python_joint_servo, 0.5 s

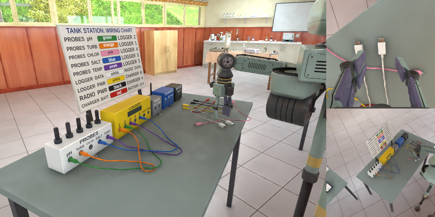R joints 108 94 -75 131 103 -99 -123, 483 -235 62, 0 0 -100, 54 84 0, 56. Torso joints 618. Base. Camera 275 750 436, 44 -83 -34, -89 -47 0
arm.servo_j([1.887, 1.635, -1.317, 2.292, 1.791, -1.720, -2.147])
arm.gripper.move(0.056)
torso.move(0.618)
base.move(0.000, 0.000, 0.000)

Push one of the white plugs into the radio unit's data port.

arm.servo_j([1.900, 1.575, -1.389, 2.337, 1.703, -1.694, -2.198])
arm.gripper.move(0.033)
